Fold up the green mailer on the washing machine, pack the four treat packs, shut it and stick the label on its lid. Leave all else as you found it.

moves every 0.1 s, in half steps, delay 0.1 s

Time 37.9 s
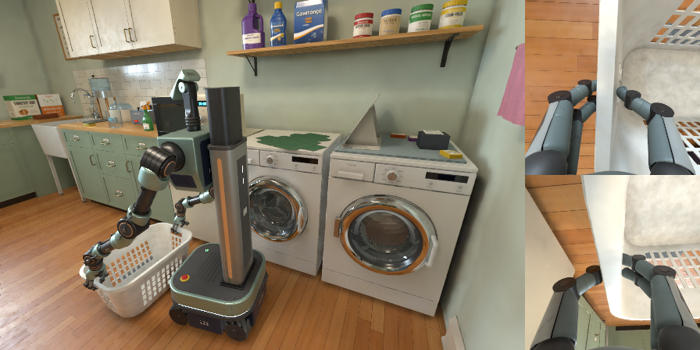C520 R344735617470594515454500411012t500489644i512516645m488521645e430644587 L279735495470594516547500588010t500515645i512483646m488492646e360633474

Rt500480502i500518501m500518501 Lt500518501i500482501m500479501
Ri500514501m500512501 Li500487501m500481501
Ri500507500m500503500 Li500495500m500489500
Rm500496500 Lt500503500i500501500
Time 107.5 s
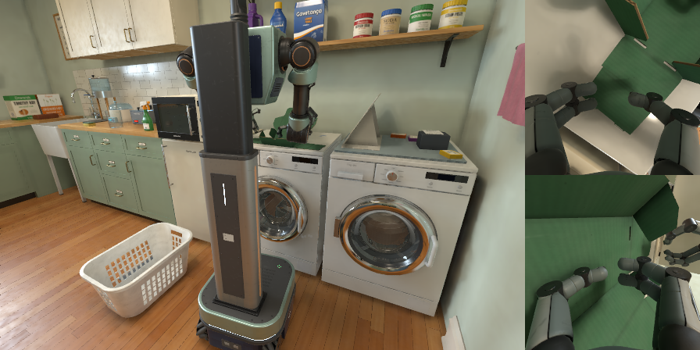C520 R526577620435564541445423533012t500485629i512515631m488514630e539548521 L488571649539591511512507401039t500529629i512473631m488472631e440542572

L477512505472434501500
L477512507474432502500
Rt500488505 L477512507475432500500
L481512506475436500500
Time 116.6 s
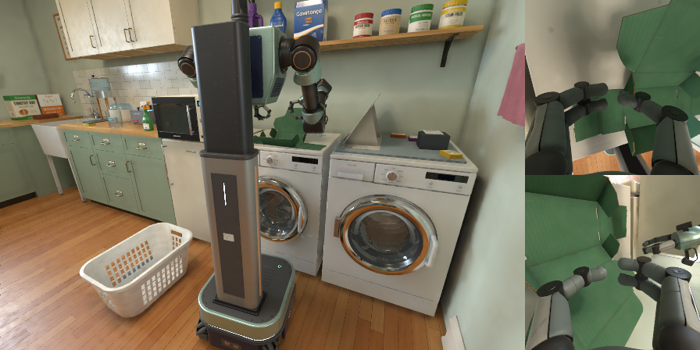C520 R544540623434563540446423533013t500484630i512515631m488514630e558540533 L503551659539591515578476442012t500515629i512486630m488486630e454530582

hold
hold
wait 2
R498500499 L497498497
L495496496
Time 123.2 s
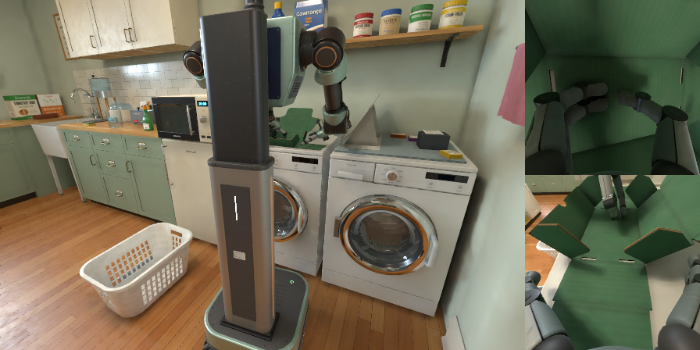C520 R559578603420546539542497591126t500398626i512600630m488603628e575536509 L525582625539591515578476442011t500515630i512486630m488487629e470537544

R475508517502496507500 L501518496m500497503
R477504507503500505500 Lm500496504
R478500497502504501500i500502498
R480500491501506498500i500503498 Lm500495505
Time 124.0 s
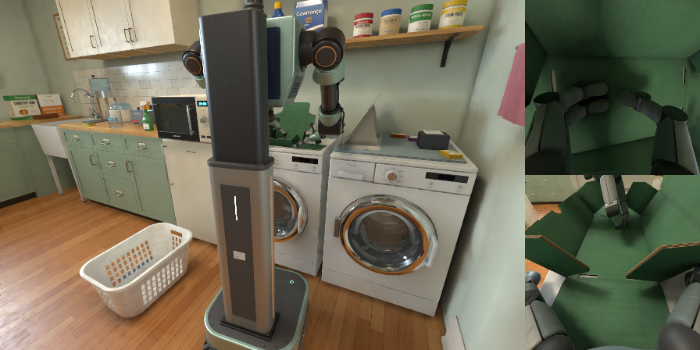C520 R550580605420540544547497588126t500398626i512605626m488603628e569539507 L525582625538591516578478442011t500515630i512486630m488488628e470537544

R496494501t500512510m500487508 Lm500493506
R499492502t500513510m500487508 Lm500492507
R501490503t500499499m500488508
R501488504t500497498m500489508
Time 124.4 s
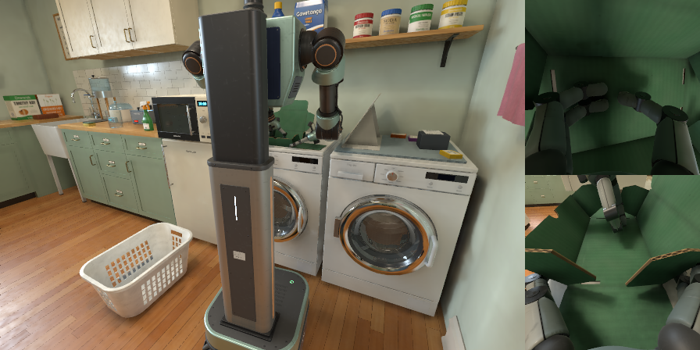C520 R549579605423540549552497585126t500409635i512602629m488589637e567542504 L525582625538591516578478442011t500515630i512486630m488488629e470537545

R501486504t500504503i500498502m500501500 Lm500491507
R499486502t500517509i500493505m500497501
R499488502t500526512i500486509m500490503 Lm500490508
R499490502t500524510i500485510m500485506 Lm500489508
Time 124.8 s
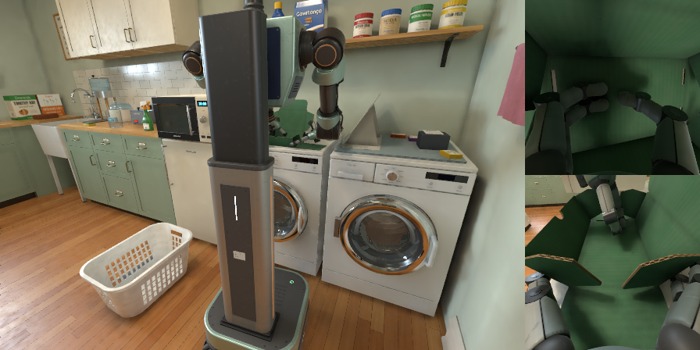C520 R549577606422540548552497586126t500412637i512600631m488586640e567542504 L525582625538591516578478442011t500515630i512486630m488488629e470537545

R499492504t500519507i500487508m500483507
R499492504t500516506i500488506m500481507 Lm500489508
R499490504t500518506i500486505m500478508 Lm500488508
R497490503t500518506i500485506m500479508
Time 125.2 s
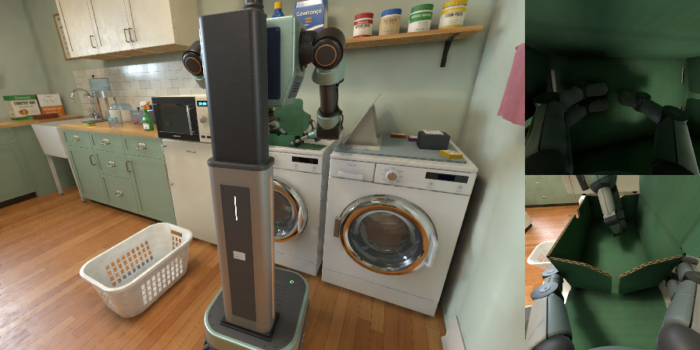C520 R549576605422541548551497586126t500429645i512584641m488576644e567541504 L525582625538591516578477442012t500515630i512486630m488487630e470537545

R496488505t500520506m500477508 Lm500487508
R496488505t500523505i500487506m500478507
R496488505t500517503i500492504m500482505 Lm500487509
Rt500514503i500493504m500485505 Lm500487509
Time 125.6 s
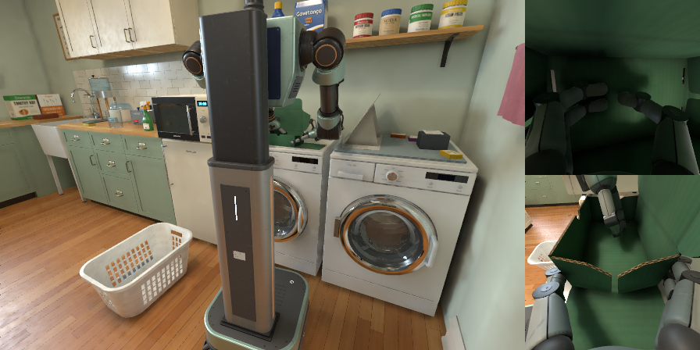C520 R550575605422541548551497586126t500429646i512577643m488576645e567542504 L526581625538591516578477442012t500515630i512486630m488487630e470537545

R497490503i500491504m500480506 Lm500486509
Rt500515504i500489504m500484505
Rt500513504i500490504m500486505 Lm500485509
R497494503t500509503i500493503m500488504 L500520494
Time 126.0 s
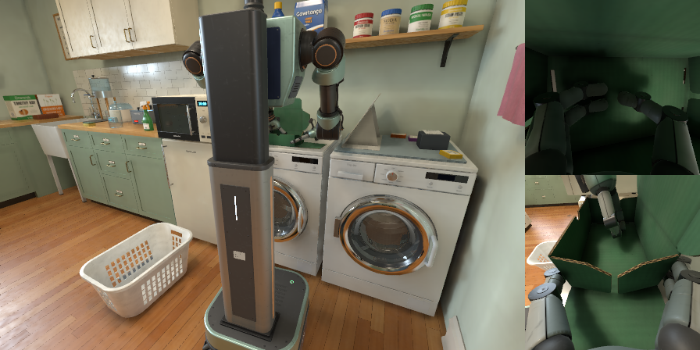C520 R550575605422541548552497586126t500428645i512578643m488576645e567542503 L525581625538591515578477442012t500515630i512486630m488487630e470536545

R497496503i500494503m500489504 L498510493
R495500503t500509503m500488504 L496494494m500484509
R496504501m500487505 L495474496
R499504497 L497452497m500489505
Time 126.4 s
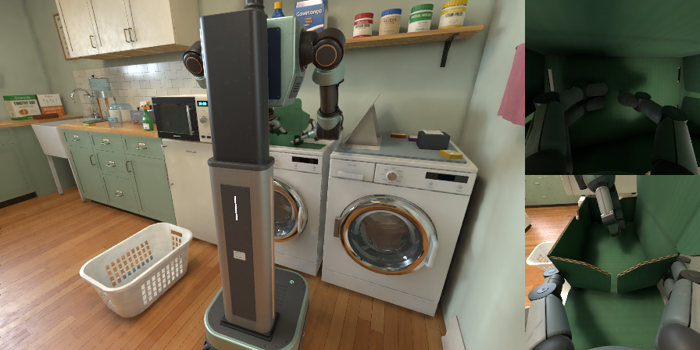C520 R549575606422540548552497586126t500427645i512578644m488575645e567542504 L526580625538591514578477442016t500515630i512486630m488480635e470537544

R499502496t500509503i500495502m500489504 L508426490498502493500m500501499
L513416485495504490500t500510500i500490500m500500494
L496412494492504491500t500514501i500487500m500498493
L466416512492504493500i500488500m500497494
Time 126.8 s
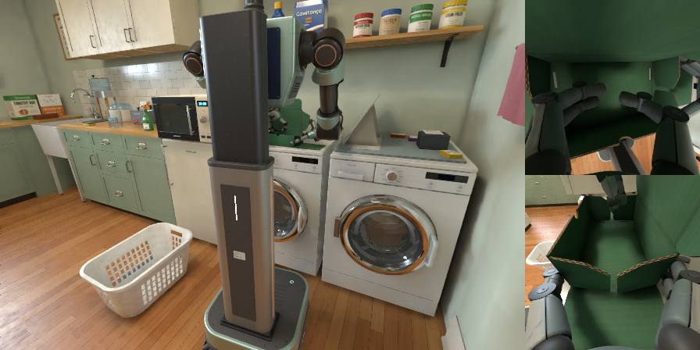C520 R549576606422540548552497586126t500426645i512577644m488575646e567542503 L527564623543589511575471441024t500520630i512482630m488475635e472535546

Rt500510503i500494503m500488504 L429452531492502497500m500498497
L400486547493502502500t500502500
L387500553492500504500t500500499
L387504553492500504500t500500499
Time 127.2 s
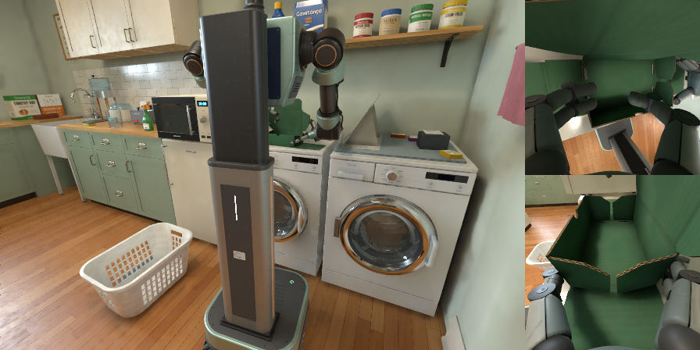C520 R549576606422540548552497586126t500426645i512578644m488575646e567542503 L510556631544590506574468442040t500529630i512472630m488472630e461532556

Rt500510503i500495502m500491503 L392508551495500503500
Rt500509503i500496502m500493502 L394516551496500505500
L410540544499498508500
Rt500508503 L429564535503498509500
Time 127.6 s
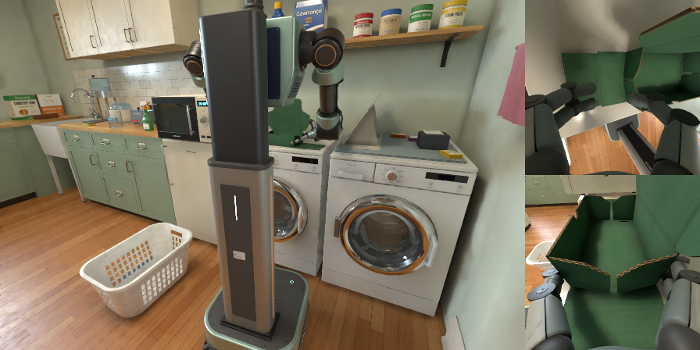C520 R549576606422541548552497586126t500426645i512578644m488575645e567542503 L487559643541591502576468443039t500529629i512472630m488472630e445526566

Ri500496501m500494502 L452572524505498510500
Rt500507502i500497501 L470560515506496508500
Ri500498501 L487536506504498506500
Ri500497501m500491503 L498510499
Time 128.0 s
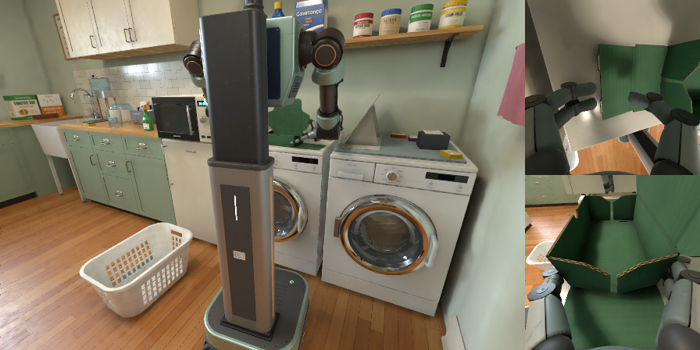C520 R549576606422540548551497586126t500426645i512578643m488575645e567542503 L477574648535593505579474444040t500529629i512472630m488472630e441525567

Rt500508503i500496502
Rm500492503
hold
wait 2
L501496496
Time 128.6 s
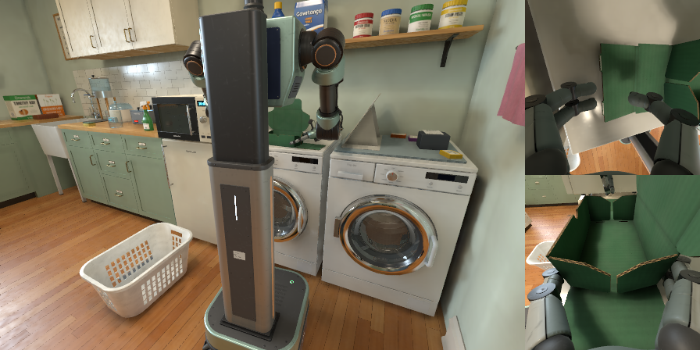C520 R549576606422540548551497586126t500426645i512579643m488575645e567542503 L477574648535594506579475444040t500529629i512472630m488472630e441525566

hold
L501498498
hold
hold
L501512498494498506500
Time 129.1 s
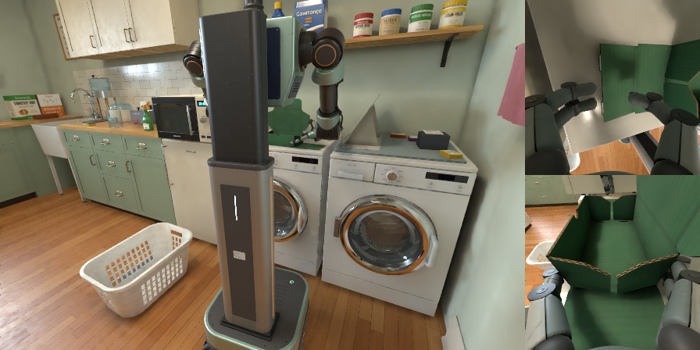C520 R549576606422541548551497586126t500426645i512579643m488575645e567542503 L477574648535594506579475444040t500529629i512472630m488472630e441525566

L501528498485498512500
L503532499483498513500
L503528497483498513500
L510516489489500509500
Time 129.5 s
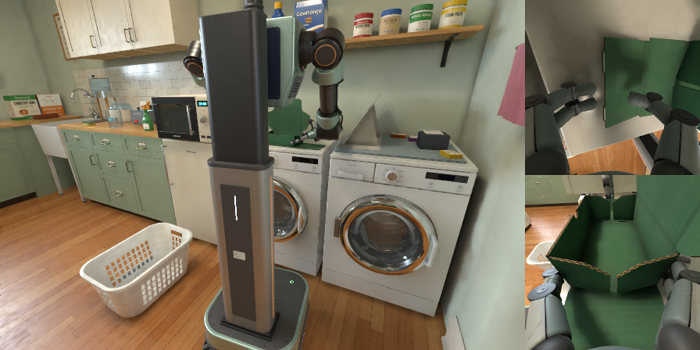C520 R549576606422541548551497586126t500426645i512579644m488575645e567542503 L477580648527596496581475447040t500529629i512472630m488472630e446520571

L516502482
L521498480499500497500
L521496480
L521494482500500494500
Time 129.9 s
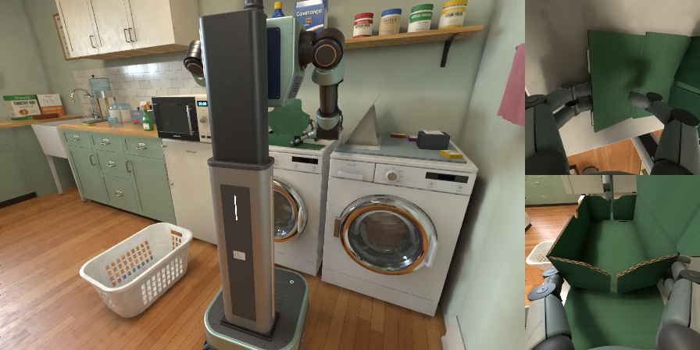C520 R549576606422541548551497586126t500426645i512578644m488575645e567542503 L481582645525596492582474448040t500529629i512472630m488472630e450518572

L522492484502500488500
L520490484503502486500
L518488483501502485500t500503500i500498500m500498500
L512492489497502484500i500498500
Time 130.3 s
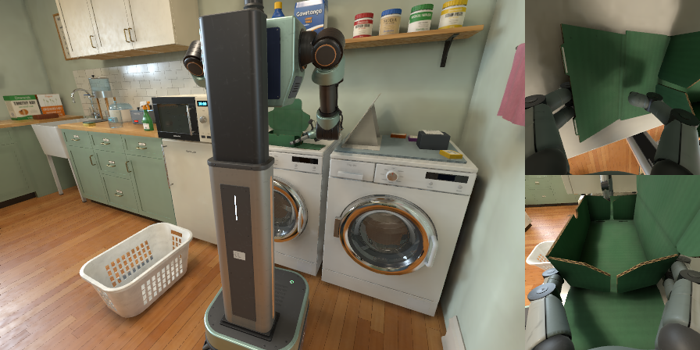C520 R549576606422541548551497586126t500426645i512579644m488575645e567542503 L486580642533594493579468447040t500529629i512471631m488472630e449523568

L504496493494502485500t500504500i500496500m500496500
L504484493494502487500t500503501i500496501m500496501
L509468491495502490500i500496502m500496502
L512454489494502492500t500503503i500496504m500497504
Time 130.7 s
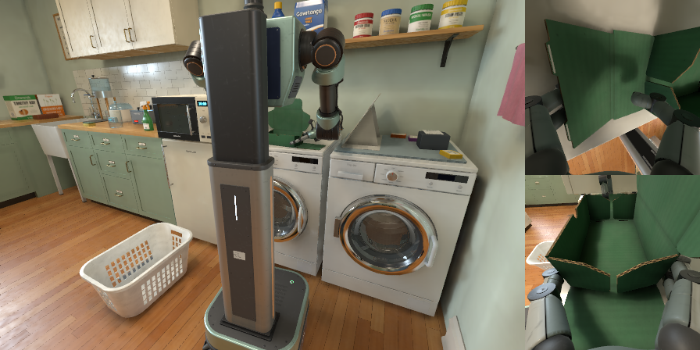C520 R549576606422541548551497586126t500426645i512579643m488575645e567542503 L488578640543590489574458448049t500533630i512466631m488468631e447523568

L515450486493502489500t500503504i500496506m500497505
L517448487493502489500t500503504m500497504
Ri500494502m500491503 L520448485493502489500t500502503i500499504m500498504
Ri500493503 L525448483495502490500i500501503
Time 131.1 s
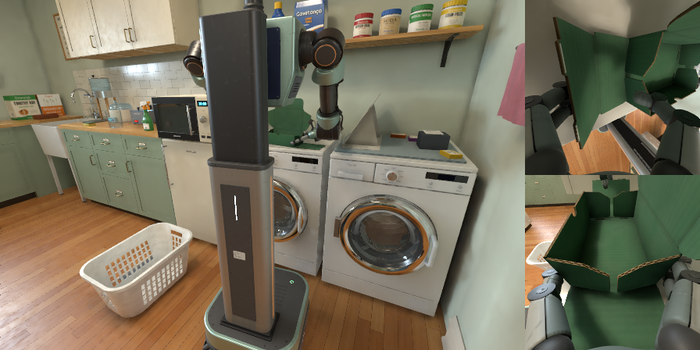C520 R549576606422540548551497586126t500425644i512580643m488575645e567542503 L491567638549586484570451449059t500536634i512460637m488462636e446522569

Rt500510503 L529450482495502490500i500503502m500502502
Rt500511504i500491504m500489504 L534456480493502489500i500505500
Rt500512504i500489505 L539460477492502487500t500501500m500504500
Ri500492504 L542468476492502487500t500501501i500505499m500504500
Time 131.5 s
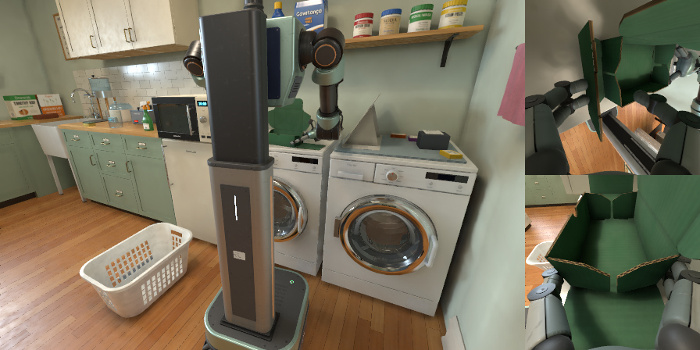C520 R549576606422540548552497586126t500426645i512578644m488575645e567542503 L498557634555581480566443451059t500537635i512460639m488461639e447522569

L544472477492502487500t500499500i500502501m500502501
Rt500510503i500494502m500491503 L546478475492502485500t500497501i500503500m500503500
Rt500509503i500495502m500493502 L544484475492502485500t500496500i500503500m500504499
Rt500508503i500496502m500494503 L537496478496502486500m500504499
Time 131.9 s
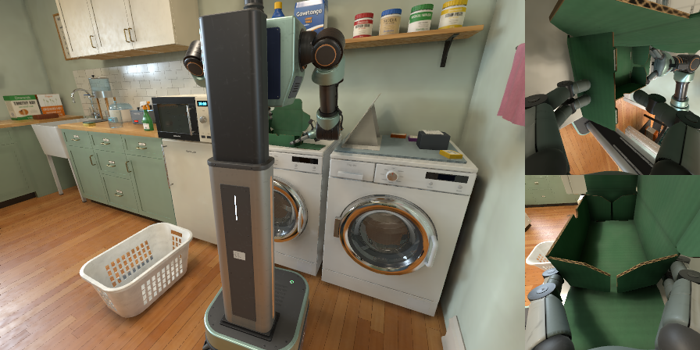C520 R549576606422541548552497586126t500426645i512578644m488575645e567542503 L507552629563573474558433453056t500536636i512463639m488462639e450522568

Ri500497502m500492503 L527504484500502487500t500498499m500504499
Rm500491504 L520510485506508487500t500498499i500502499
Rt500509503i500493503m500489504 L516512489514512490500t500497499i500502499m500504499
Rt500515504i500486505m500485505 L512514489520520490500t500497500i500503499
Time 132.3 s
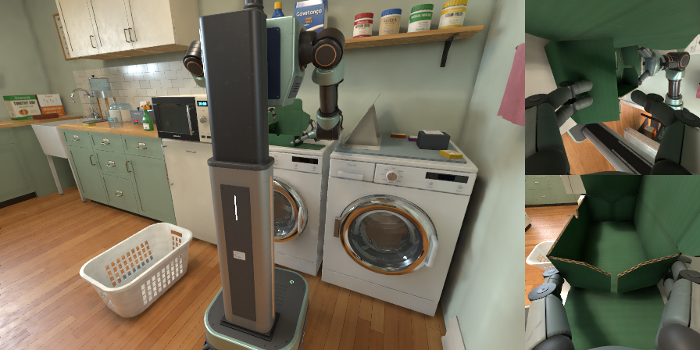C520 R549576606422541548552497586126t500426645i512580643m488576645e567542503 L513553626568568473550430449050t500533635i512466639m488466637e452524566

Rt500518505i500484506m500483505 L508516488527528490500t500497499i500503499m500503500
Ri500485505 L503516492534538492500t500497498i500503498m500502499
Rt500514504i500488505m500489504 L497516495540548494500t500499498i500501498
Rt500512503i500491503m500491503 L493514496543554497500t500497498i500503498m500500499
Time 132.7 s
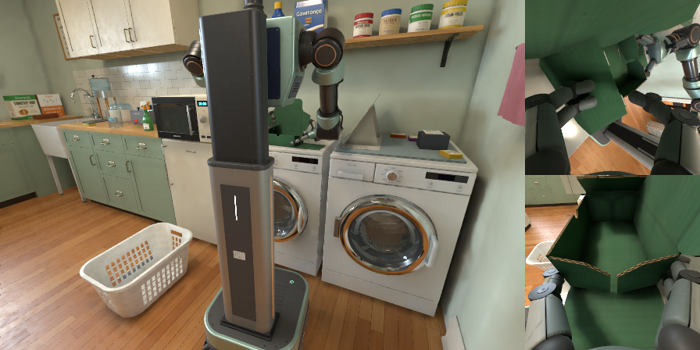C520 R549576606422541548552497586126t500427645i512577644m488575645e567542503 L514555625566570472531441425041t500529633i512469637m488472634e453525565

Rt500510503i500494502m500492502 L491514497545554498500t500498498i500504494m500500496
Rt500509503i500495502m500492503 L490512499545554498500t500494494i500506493m500501496
Ri500496502m500490503 L487512500544554500500t500491494i500509493m500505496
Rt500508503i500497502 L487510500544554500500t500491496i500507497m500505499
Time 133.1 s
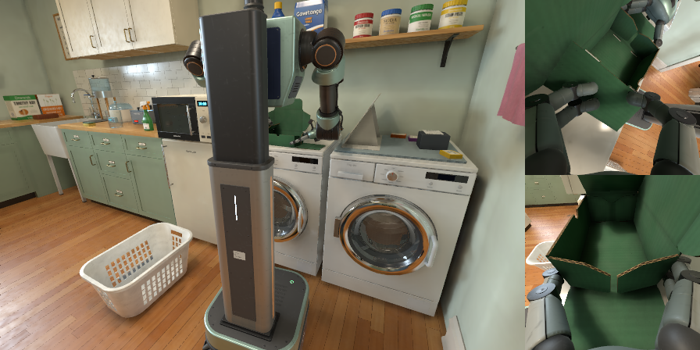C520 R549576606422541548552497586126t500426645i512578643m488575645e567542503 L512558625555578472495470405033t500525629i512475631m488476629e456524566

Ri500496502 L489508501542550499500t500503502i500499501m500498502
Rm500492503 L493502502537528497500t500507503m500496502
Rm500494503 L495498503529504495500t500509504
Rt500508503m500492503 L495498503526492492500t500507503
